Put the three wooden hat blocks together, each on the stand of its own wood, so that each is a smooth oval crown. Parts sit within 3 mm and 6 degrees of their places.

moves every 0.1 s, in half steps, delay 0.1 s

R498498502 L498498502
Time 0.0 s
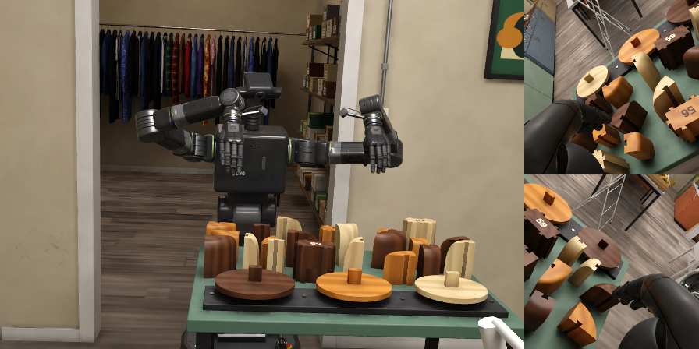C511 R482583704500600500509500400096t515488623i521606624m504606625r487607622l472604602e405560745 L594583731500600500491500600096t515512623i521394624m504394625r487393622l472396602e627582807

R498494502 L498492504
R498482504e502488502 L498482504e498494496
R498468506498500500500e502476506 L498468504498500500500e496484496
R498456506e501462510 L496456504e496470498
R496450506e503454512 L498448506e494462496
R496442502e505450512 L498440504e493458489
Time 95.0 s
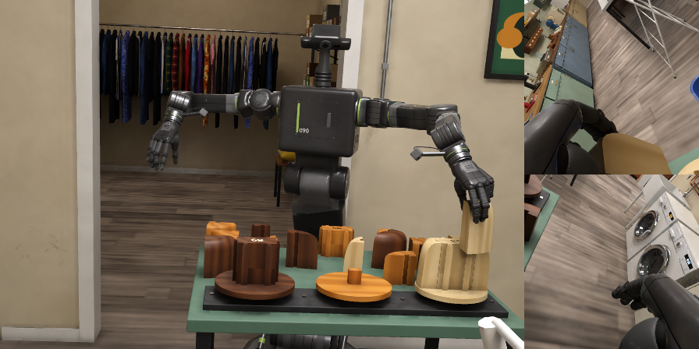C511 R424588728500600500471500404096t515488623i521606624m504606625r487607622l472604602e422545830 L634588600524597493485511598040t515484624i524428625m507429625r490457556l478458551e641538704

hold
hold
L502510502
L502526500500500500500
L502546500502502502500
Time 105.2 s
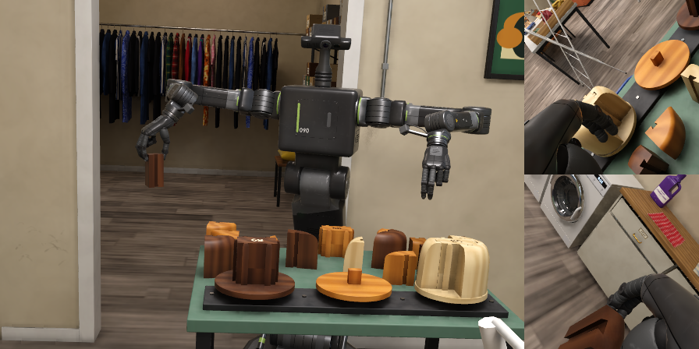C511 R410582725499600502411500455043t515517624i524575625m506575625r489543556l478542551e420534812 L624589667501600499529500596061t516491624i524415626m506415625r490460566l478461560e684541749

R391500540500494502500t506545484m500479493r500501500
R393502541500494502500
R393502541500492502500
R397502539500492500500
R403504537500492500500
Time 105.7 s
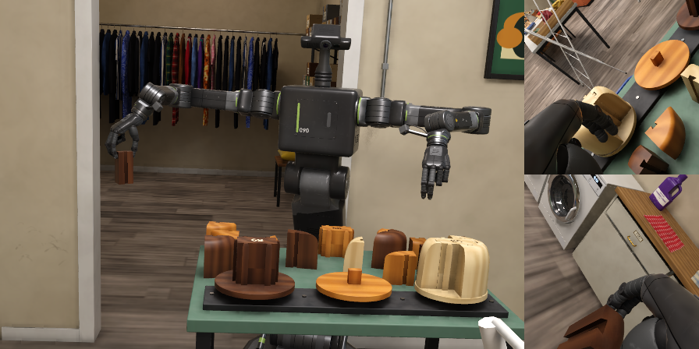C511 R383583734499600502414500449043t516517625i525575625m507575625r490543556l478542551e420538824 L624589667501600499529500596061t516491624i524415626m506415625r490460566l478461560e684541749

R418506530500494502500
R440506522500496502500
R467504512
R488502505
hold
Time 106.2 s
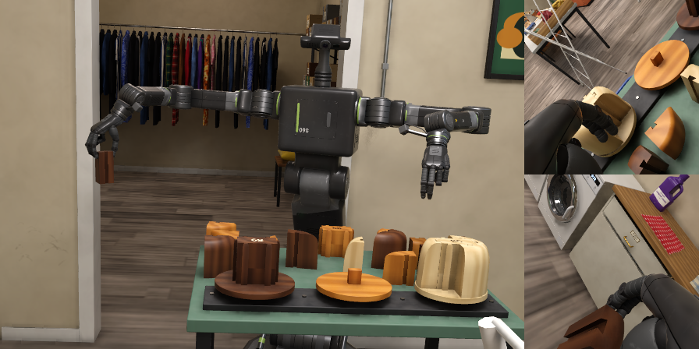C511 R367585740499600502416500445043t516517625i525575625m507575625r490543556l478542551e421539825 L624588667501600499529500596061t516491624i524415626m506415625r490460566l478461560e684541749

hold
hold
hold
R502498498
R504498496
hold
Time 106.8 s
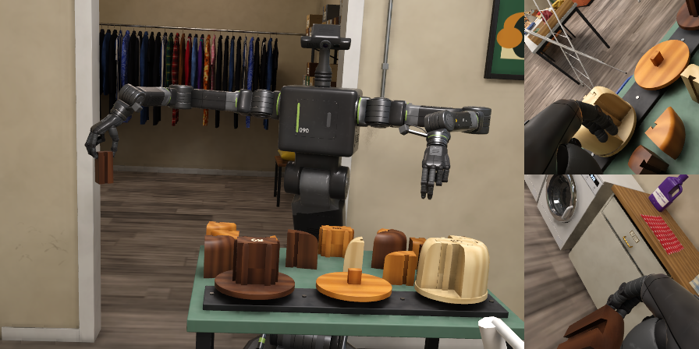C511 R367585740499600502416500446043t516517625i525575625m507575625r490543556l478542551e421539825 L624588667501600499529500596061t516491624i524415626m506415625r490460566l478461560e684541748

hold
hold
hold
B500499505
B500497513
B499495524
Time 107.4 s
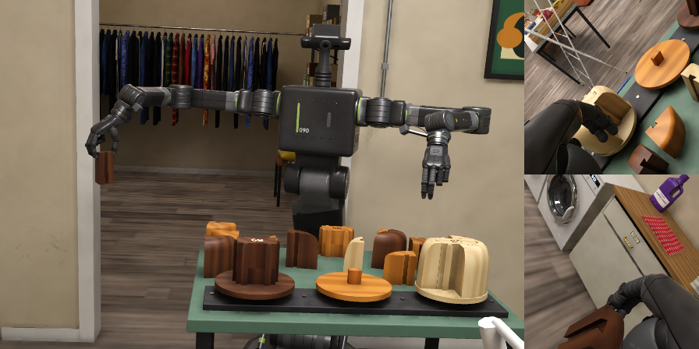C511 R367585739499600502417500445043t516517625i525575625m507575625r490543556l478542551e420539824 L625589667501600499529500596061t516491624i524415626m506415625r490460566l478461560e684541749

B499493533
B498492542
B498490551
B498488559
R502496500 B498486566
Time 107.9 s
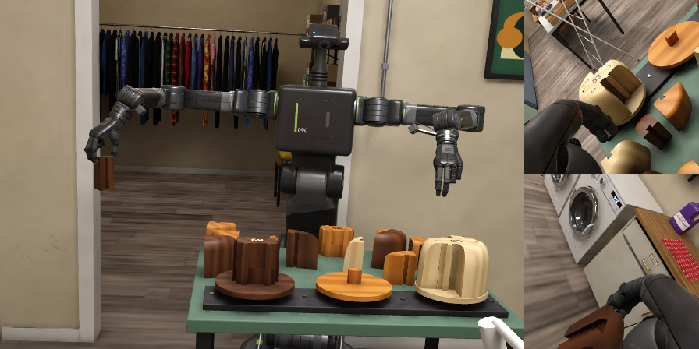C511 R374585715498600502425500434043t516517625i525575625m507575625r490543556l478542551e415539809 L639589680501600500515500599061t516491624i524415626m506415625r490460566l478461560e686541767

B498485573
B498484578
B498483582
B498483584
B498483586
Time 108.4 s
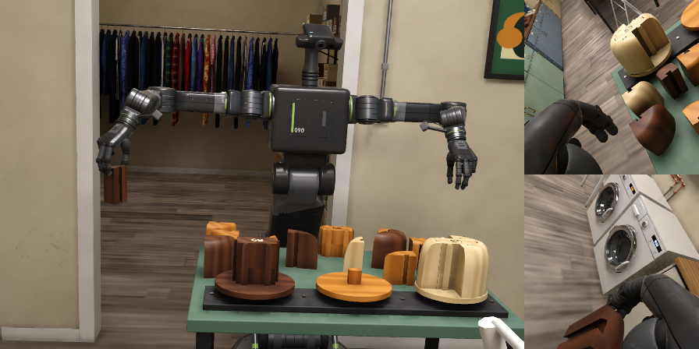C511 R395585672498600501445500416043t516517625i525575625m507575625r490543556l478542551e410539775 L660588710501600500488500599061t516491624i524415626m506415625r490460566l478461560e682541805

B498482587
B498482585
B498483583
B498484581
B498485576
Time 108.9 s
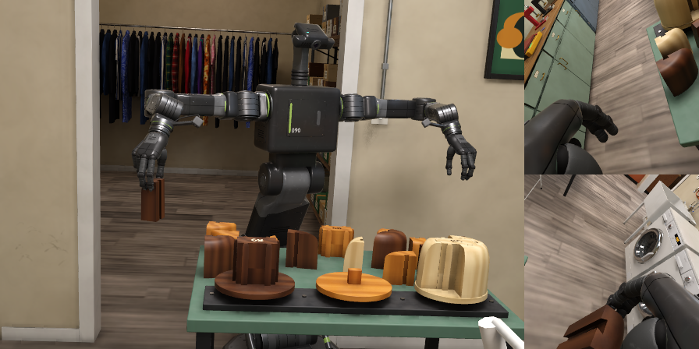C511 R432585633498600501473500404043t516517625i525575625m507575625r490543556l478542551e415539735 L673588748501600500459500591061t516491624i524415626m506415625r490460566l478461560e666541846

B498485571
B498486566
B498488558
B499490549
B499492541
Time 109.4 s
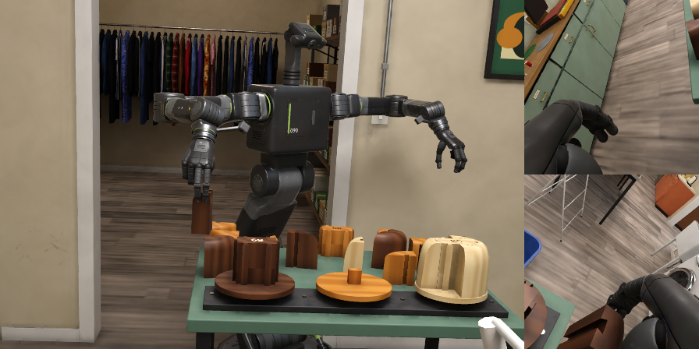C511 R467585611498600500496500400043t516517625i525575625m507575625r490543556l478542551e428539705 L675588780501600500439500579061t516491624i524415626m506415625r490460566l478461560e644541874

B499494531
B499496523
B499497513
hold
hold
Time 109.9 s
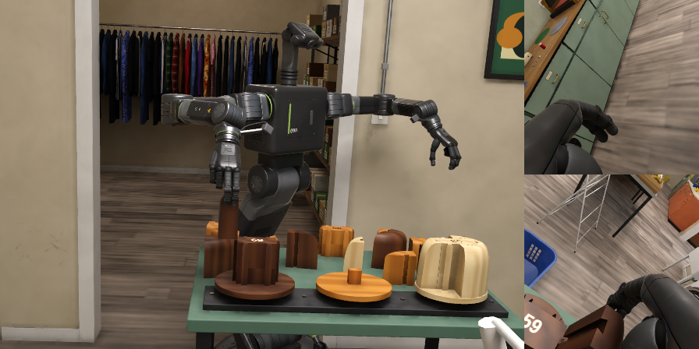C511 R482585605497600500505500400043t516517625i525575625m507575625r490543556l478542551e435539694 L674589791501600500432500573061t516491624i524415626m506415625r490460566l478461560e633541884

hold
hold
hold
R504502500498498504500
R506506500498498506500
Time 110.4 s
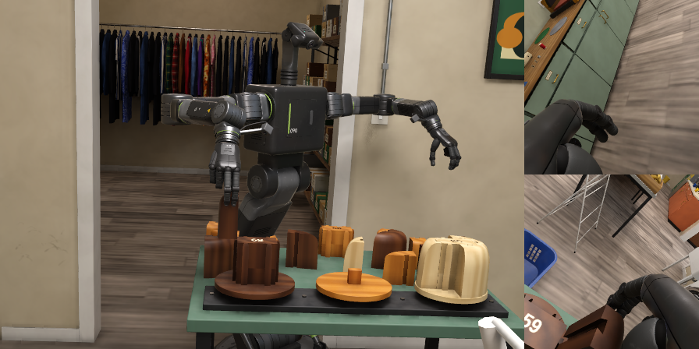C511 R482585605498600500505500400043t516517625i525575625m507575625r490543556l478542551e435539694 L674589791501600500432500573061t516491624i524415626m506415625r490460566l478461560e633541884

R506508500498498506500
R504506500
R502504502
R502504502
R500504502
